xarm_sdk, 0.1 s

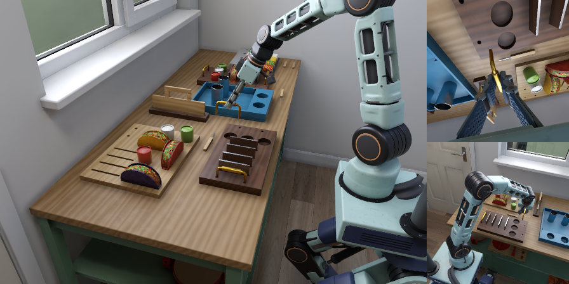R 495 -283 145, 43 -1 -90, 2 100 0, 13. Base. Camera 256 840 707, 22 -81 -54, -96 -27 2
arm.set_servo_cartesian([494.5, -283.1, 145.2, 179.9, 25.6, 178.7])
arm.set_gripper_position(77)
base.move(0.0, 0.0, 0.0)

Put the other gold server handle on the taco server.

arm.set_servo_cartesian([445.9, -297.4, 136.5, 179.8, 25.2, 178.7])
arm.set_gripper_position(0)
base.move(0.1, 0.0, 0.0)
